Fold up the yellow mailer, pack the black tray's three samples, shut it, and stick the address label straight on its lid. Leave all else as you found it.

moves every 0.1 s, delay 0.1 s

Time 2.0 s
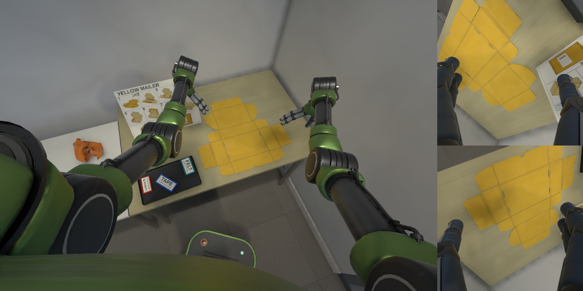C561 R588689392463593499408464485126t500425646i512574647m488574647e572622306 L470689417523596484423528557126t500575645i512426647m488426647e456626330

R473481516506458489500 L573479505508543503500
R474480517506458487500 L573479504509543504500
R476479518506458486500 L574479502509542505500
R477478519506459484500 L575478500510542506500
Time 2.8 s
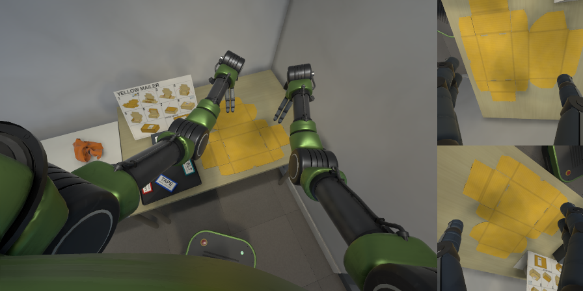C561 R574678403493599491442489419126t500425646i512574647m488574647e560623307 L510678420501599489489511599126t500575645i512426647m488426647e475621329

hold
hold
L500499498
hold
hold
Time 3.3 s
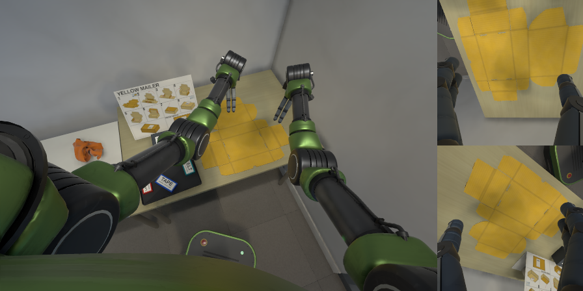C561 R574678403494599491444490418126t500425646i512574647m488574647e560623306 L511678420501599490491510599126t500575645i512426647m488426647e476621328

R500498497 L500498497
L499498496
hold
hold
hold
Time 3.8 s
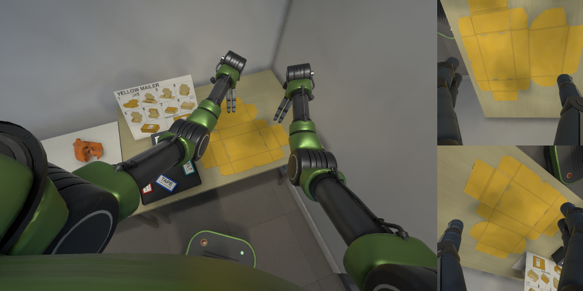C561 R574678403494599491444490418126t500425646i512574647m488574647e560623306 L511678419501599490490511599126t500575645i512426647m488426647e476622328

hold
R499499498 B500498501
B501492506
B503484514
B505474522
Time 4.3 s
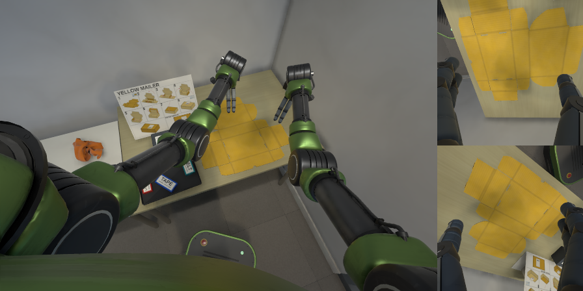C561 R575677403495599491444490418126t500425646i512574647m488574647e562623306 L511678419501599489491511599126t500575645i512426647m488426647e478622328

B506465529
B507456536
B509450542
B511444547
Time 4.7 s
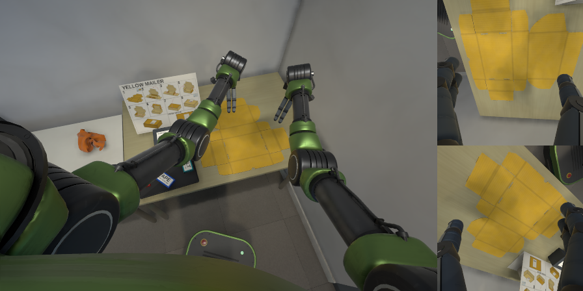C561 R575678402494599491444490418126t500425646i512574647m488574647e561623306 L511678419501599489491511599126t500575645i512426647m488426647e477622328

L500499499 B512440550
B512436553
B513435555
B513434556
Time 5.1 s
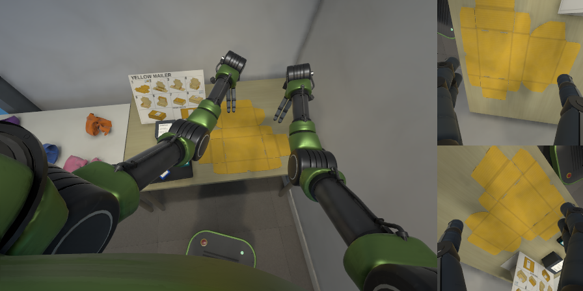C561 R574678403494599491444490418126t500425646i512574647m488574647e562623307 L511678419501599490490511599126t500575645i512426647m488426647e478622328

B513435555
B512437553
B512441549
B510446545
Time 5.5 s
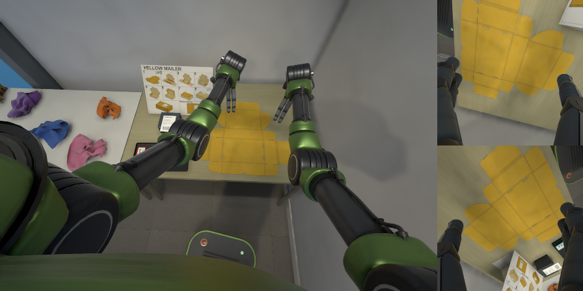C561 R574678403494599491444490418126t500425646i512574647m488574647e559623307 L510677419501599490490510599126t500575645i512426647m488426647e475622328

B509452540
B507459534
B506468527
B504477520
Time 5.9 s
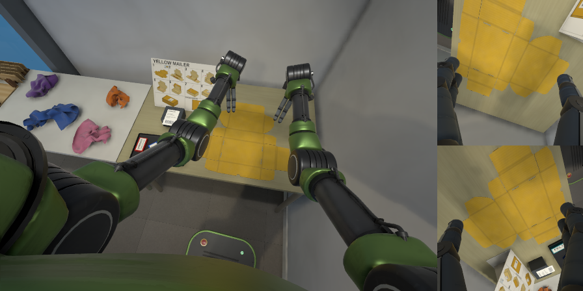C561 R573678403494599491444490418126t500425646i512574647m488574647e559623306 L510678419501599490490510599126t500575645i512426647m488426647e475622328

B502486512
hold
hold
hold
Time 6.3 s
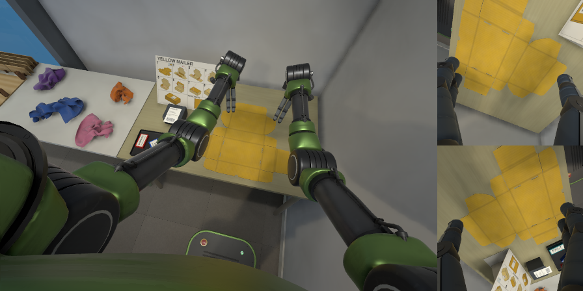C561 R573678402494599491444490418126t500425646i512574647m488574647e558623306 L510678419501599490490511599126t500575645i512426647m488426647e474622328

hold
hold
hold
R501500498
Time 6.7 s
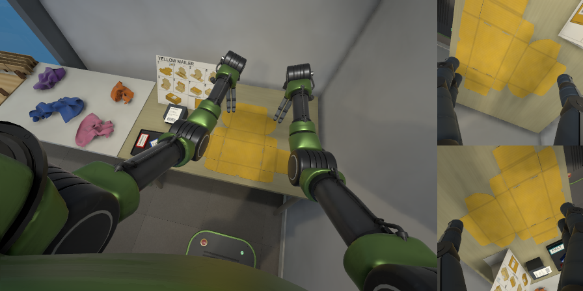C561 R574677402494599491444490418126t500425646i512574647m488574647e560623306 L511678419501599490490511599126t500575645i512426647m488426647e476622328

R500502498e500500503 L499502498e501500503
R499507498e500505503 L499507498e501505503
R499513498e500511503 L498514498e501512503
R499520499e500518503 L499520499e501518503
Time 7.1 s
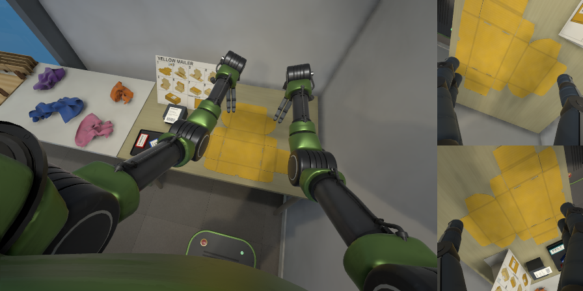C561 R574678402494599491444490418126t500425646i512574647m488574647e560624306 L510678419501599490490510599126t500575645i512426647m488426647e476622328

R500526499e500523503 L500526499e501522503
R500532499e500525503 L500531499e501525503
R500534499e500526503 L500534499e501526503
R499532499e500526503 L500532498e501526503
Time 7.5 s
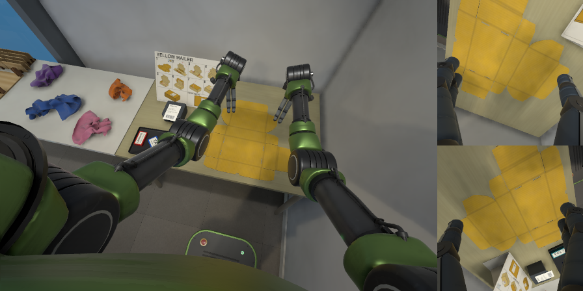C561 R574678402494599491444490418126t500425646i512574647m488574647e560623306 L511678419501599490490511599126t500575645i512426647m488426647e476622328

R499529498e500526503 L499530498e501526503
R499528498e500526503 L499528498e501526503
R500528498e501526503 L499529498e501526503
R500528499e501526503 L499528499e501526503
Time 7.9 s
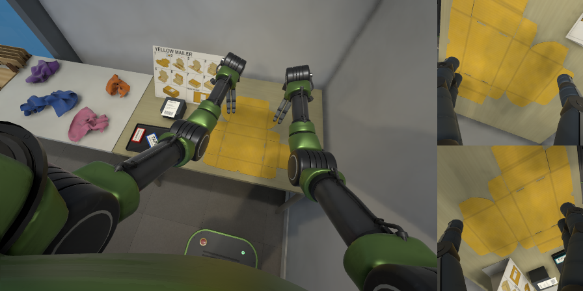C561 R574679402494599491444490418126t500425646i512574647m488574647e560624306 L511679419501599490490511599126t500575645i512426647m488426647e476622328

R500528499e501526503 L500528499e501526503
R500529499e500526503 L500528499e501526503
R500528499e500526503 L500528498e501526503
R500528498e500526503 L500529498e501526502
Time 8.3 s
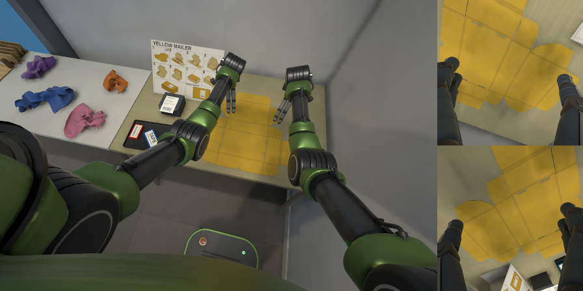C561 R574679403494599491444490418126t500425646i512574647m488574647e560625306 L511679419501599490490511599126t500575645i512426647m488426647e476623328

R499527498e500526503 L499527498e501526502
R499527498e500526503 L499528499e501525503
R499528499e500526503 L499527499e501525503
R500528499e501526503 L500528499e501526503
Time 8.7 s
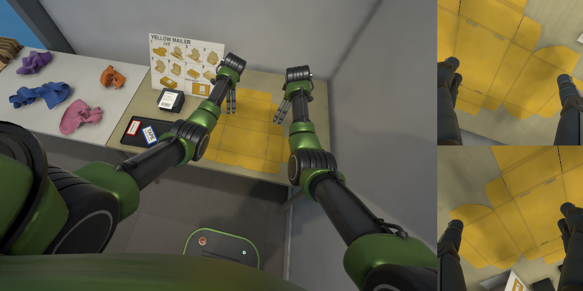C561 R574679402494599491444490418126t500425646i512574647m488574647e560624306 L511679419501599490490510599126t500575645i512426647m488426647e476622328

R500527499e501526503 L500527499e501526503
R500527499e501526503 L500527499e501526502
R500527499e500526503 L500527498e501526502
R500528499e500526502 L499528498e501526502
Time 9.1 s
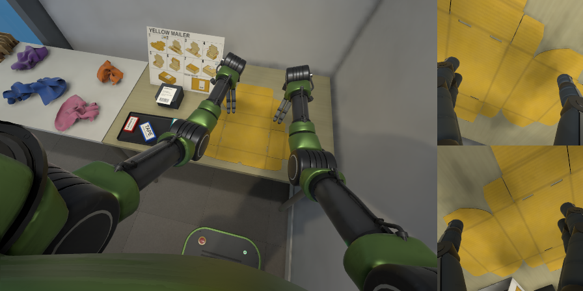C561 R574679403494599491444490418126t500425646i512574647m488574647e560623306 L511679419501599490490511599126t500575645i512426647m488426647e476622328

R500528499e500526502 L499528498e501526502
R500526498e500526502 L499526499e501526503
R500522498e500526502 L499522499e501526503
R499517498e500522502 L500517499e501521503
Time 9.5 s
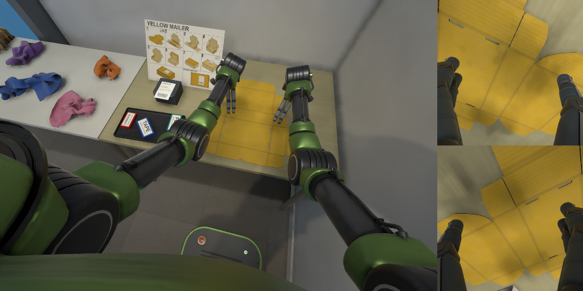C561 R574679403494599491444490418126t500425646i512574647m488574647e560625306 L511679419501599490490511599126t500575645i512426647m488426647e476623328

R499510499e500514503 L500510499e501513503
hold
hold
hold
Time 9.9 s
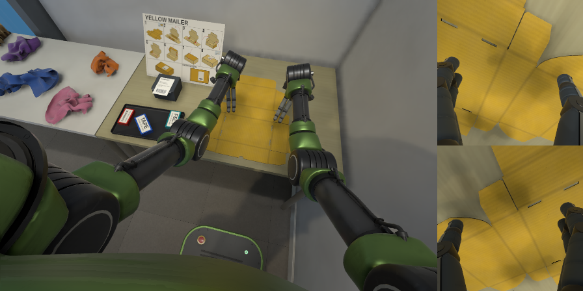C561 R574677403494599491444490418126t500425646i512574647m488574647e560623306 L511677419501599489490511599126t500575645i512426647m488426647e476622328

hold
R497512501 L495512500
R494524503 L492524501
R491534504500499500500 L488534502500499500500
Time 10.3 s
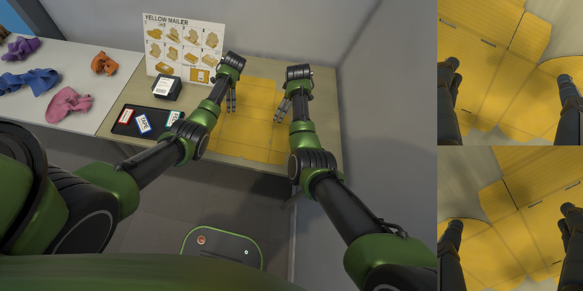C561 R574679403494599491444490418126t500425646i512574647m488574647e560623307 L510679420501599490491510599126t500575645i512426647m488426647e476622328

R490536505 L488536502
R492532502 L490532501
R494526500 L493526499
R497519497 L496520497
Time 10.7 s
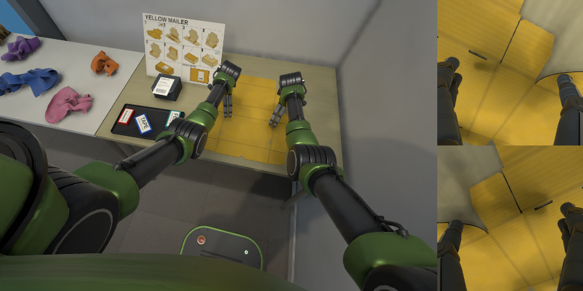C561 R571690404494599491444489418126t500425646i512574647m488574647e559621309 L507690420501599489490511599126t500575645i512426647m488426647e475621329

R498515497 L498515496
R499510496 L498510496
L499505498
hold
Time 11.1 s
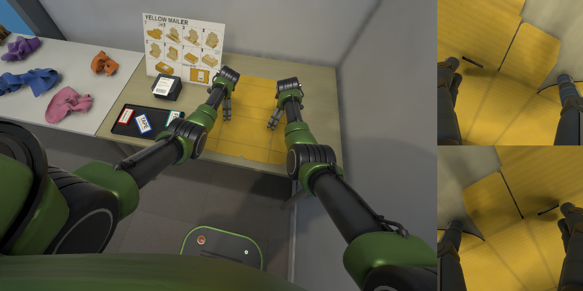C561 R570694404494599491444490418126t500425646i512574647m488574647e558620309 L506694420501599490490511599126t500575645i512426647m488426647e474621329

hold
hold
hold
R497500490 L498500489
R495499480 L497500479
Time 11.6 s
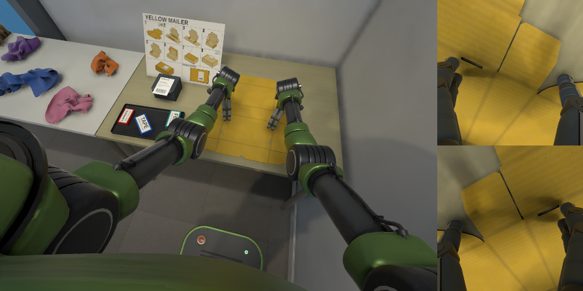C561 R570695404495600492444490418126t500424645i512574647m488574647e558621308 L506695420501600490490510599126t500576645i512426647m488426647e474622329

R491499465 L495500464
R489499454 L493499453
R488499445t500502501 L491499444t500498501
R488500442 L490499441t500497501
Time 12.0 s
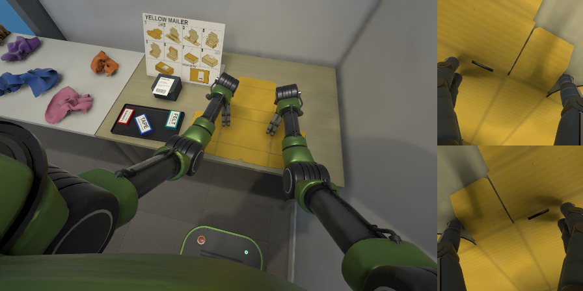C561 R568695394495600492444490418126t500424645i512574647m488574647e557630299 L505695410501600490490510599126t500577645i512426647m488426647e472631320

R489500444t500502501 L491499443
R491500448 L492499448
R493500457t500502501 L493500458t500498501
R494500467 L494500467
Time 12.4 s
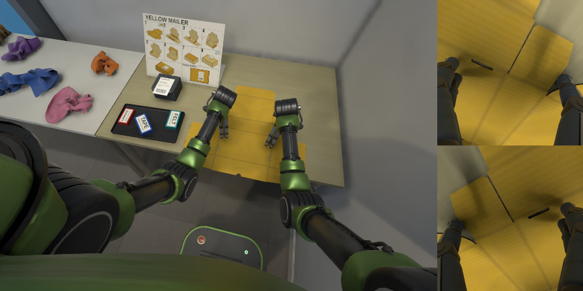C561 R565695378495600492444491418126t500425645i512574647m488574647e555642283 L502695393501600491490510599126t500575645i512426647m488426647e466642305

R496500479 L496500479
hold
hold
hold
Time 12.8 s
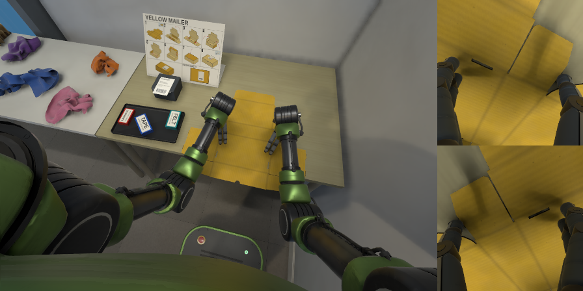C561 R564695372495600492444490418126t500425646i512574647m488574647e555646276 L501695387501600490490510599126t500575646i512426647m488426647e464646298

hold
B499500500
Rt500502500 Lt500499501 B493500503
B484500506
B481500506
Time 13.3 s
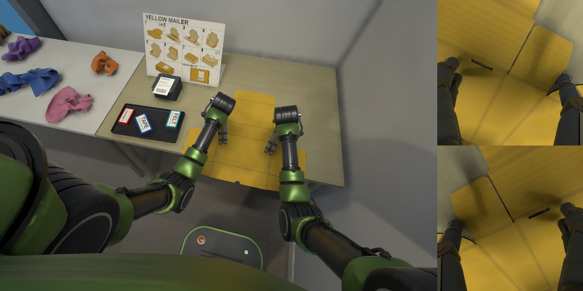C561 R563695371495600492444490418126t500424645i512574647m488574647e554646273 L501695386501599490490510599126t500576645i512426647m488426647e463646295

hold
Lt500496501
Rt500500501 Lt500498500
Rt500499500 Lt500500499
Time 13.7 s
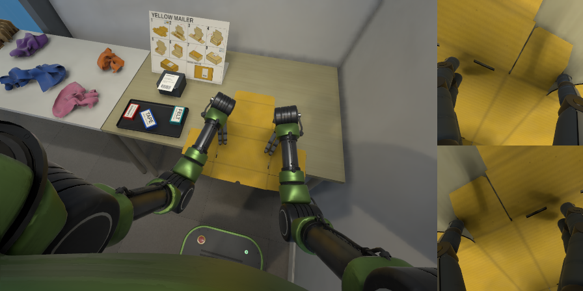C560 R564694373495600492444491418126t500426645i512574647m488574647e556646278 L501694388501600490490510599126t500574646i512426647m488426647e465646300

Lt500502499
Rt500498499
Lt500503499
hold
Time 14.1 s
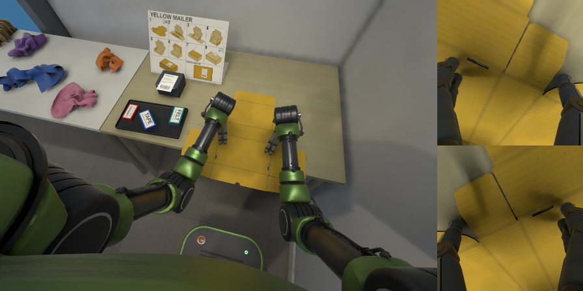C561 R563695372495600492444490418126t500425645i512574647m488574647e555646276 L501695387501599490490510599126t500575645i512426647m488426647e464646298

hold
R501489501500501501500t500505501i500496500m500496500 L500488499t500495500i500504500m500504500
R503479502501503504500t500513501i500488500m500488500 L500477494501499498500t500487500i500512500m500512500
R509476509502507511500t500512500 L502475476504497493500t500487500i500512500m500512500
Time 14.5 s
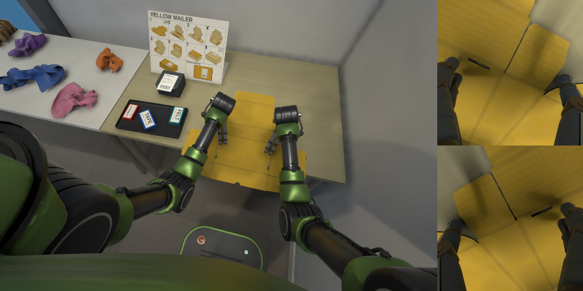C561 R563694372494599491444490418126t500425645i512573647m488573647e555646276 L501694387501599490490510599126t500575645i512427647m488427647e464646298

R514480514503512518500t500510499i500490499m500490499 L504482454508494487500t500488500i500511500m500511500
R519486519504515524500t500510499i500489499m500489499 L505492435511491482500t500489500i500511500m500511500
R521491521505517527500t500511500i500489500m500489500 L506499424513490478500t500494501i500504500m500504500
R522493522505518528500t500512500i500488500m500488500 L506502421513489477500t500498500
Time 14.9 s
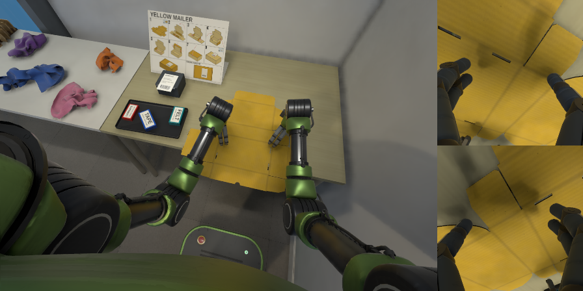C561 R567688375479598495438483423101t500440645i512558647m488558647e558644279 L502688377512599497485505599100t500559645i512442647m488442647e459651286

R522494523505518528500t500512500i500489500m500489500 L506505423514490477500t500497500i500502500m500502500
R522494523505518528500t500505500i500495500m500495500 L505509439514492483500t500488500i500509500m500509500
R522495522505518528500t500502500i500497500m500497500 L503515458514495489500t500498500i500501500m500501500
R522496522505519527500t500504500i500496500m500496500 L502518477512498495500t500491500i500507500m500507500
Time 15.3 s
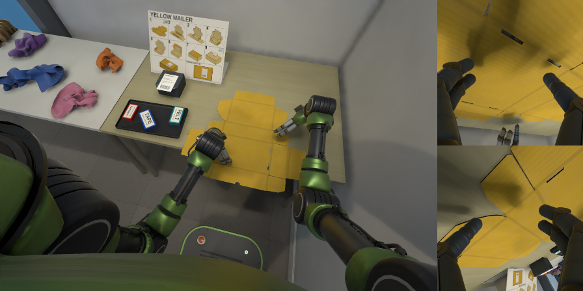C561 R573686383451587507432467434075t500453645i512545646m488546646e566641285 L504690354533593514475495597089t500553646i512446647m488446647e443654259

R522496523505519527500t500512499i500491500m500491500 L501518488511500499500t500505500i500498500m500498500
R522496522505519527500t500503500i500498500m500498500 L500513494
R521496522506519528500t500499500 L500509497
R521497521505518528500 L500504498502500500500i500497499
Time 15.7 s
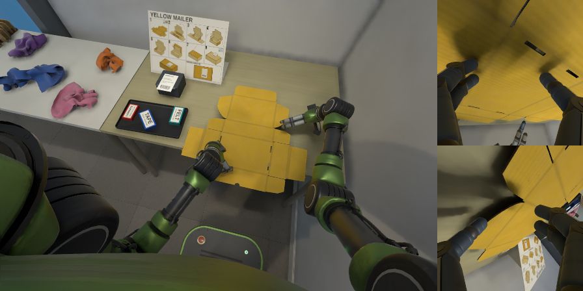C561 R579685392429565525433447447064t500460645i512540646m488540646e576636289 L505695349536590526473484595087t500553646i512449647m488448647e436652250

R520500521505518527500
R516508516504514521500 Li500497500
R510516510503510514500 Lt500500499i500497500
R505514505
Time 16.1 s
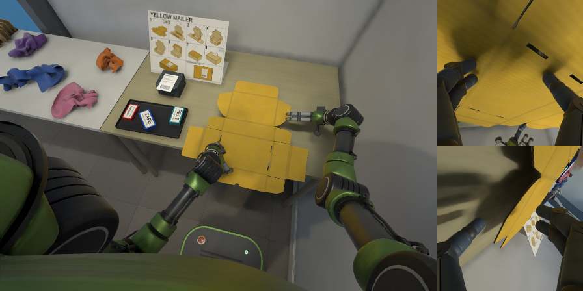C561 R585684398420545540441433455069t500457645i512542646m488542646e581632292 L505696349536589527473483595089t500554646i512448646m488447647e435652250

R500509502
R491503502
R482501503
R474500505
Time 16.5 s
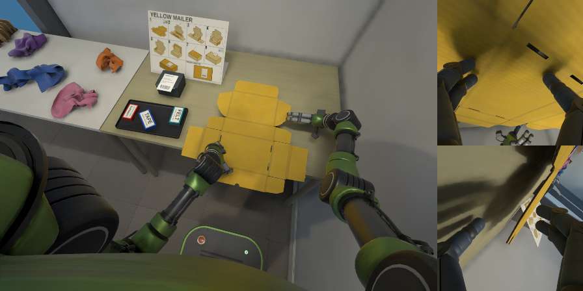C561 R585688399419539544443430456069t500456645i512542646m488542646e582631293 L505696349536589527473483595090t500554645i512446646m488447647e435652250

R471500506
R470500506
R471500506 L499500500499500500500
R479499504 L499500500495500499500
